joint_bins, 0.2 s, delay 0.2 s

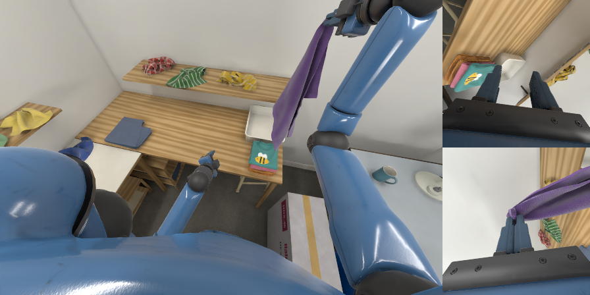R joints 1 67 102 18 -105 -85, 708 -160 1576, 87 28 -41, -43 1 -90, 5. L joints -18 -20 132 -17 -60 -41, 465 147 1072, 82 0 -57, 49 49 72, 50. Torso joints 801. Base. Camera 92 18 1717, 56 14 -82, 24 -97 0

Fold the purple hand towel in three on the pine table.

124 129 133 124 123 129 15 131 123 132 131 131 126 134 128 129 141 128
